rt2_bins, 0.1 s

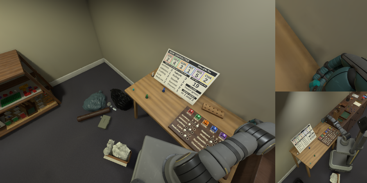R 475 -473 767, 0 0 -100, 94 -34 0, 9, tips 13 28 105, 20 50 106, 5 49 106. Base. Camera 10 181 1483, 58 19 -80, 31 -95 0

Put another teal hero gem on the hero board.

0 128 128 136 128 128 128 255 128 128 128 128 128 128 128 128 128 128 128 128
